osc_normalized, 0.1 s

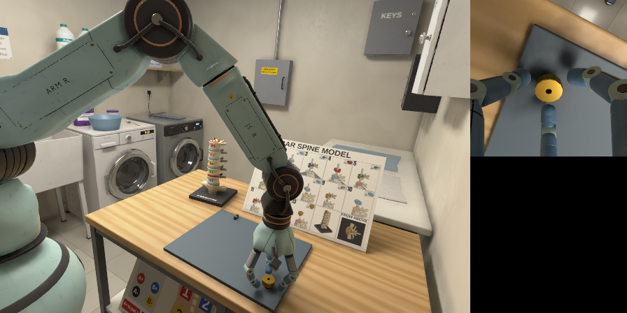R 258 -465 874, 0 0 -100, 26 97 0, 44, tips 0 -30 147, 26 15 146, -26 15 146. Base. Camera -220 -548 1314, 89 35 -30, 38 -92 6

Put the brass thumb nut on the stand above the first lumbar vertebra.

[0.000, 0.000, 0.000, 0.000, 0.000, 0.000, 0.70, 0.000, 0.023, 0.000, -0.018, -0.011, 0.000, 0.021, -0.010, 0.000, 0.000, 0.000, 0.000]
